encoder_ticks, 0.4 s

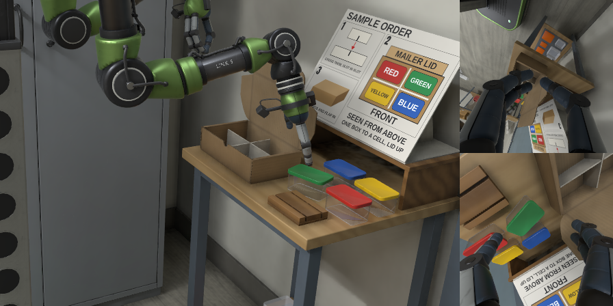R joints 11 -1 107 -22 -92 -76, 523 -308 137, 42 21 -88, 29 89 35, 112, tips 0 -65 145, 12 63 147, -12 64 147. L joints 2 5 117 7 -87 -149, 521 164 238, -3 -42 -91, 92 35 -19, 10, tips 0 14 145, 12 -13 146, -12 -13 146. Torso joints 735. Base. Camera -434 -1483 706, 50 78 -38, 85 -52 7
2171,2040,3262,1793,997,1183,112,0,-65,145,12,63,147,-12,64,147,2070,2103,3379,2123,1056,351,10,0,14,145,12,-13,146,-12,-13,146,735,0,0,2048

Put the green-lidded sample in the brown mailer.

2113,2109,3145,1675,1171,804,112,0,-65,146,12,64,147,-12,64,147,2070,2103,3379,2124,1056,351,10,0,14,145,12,-13,146,-12,-13,147,735,0,0,2048
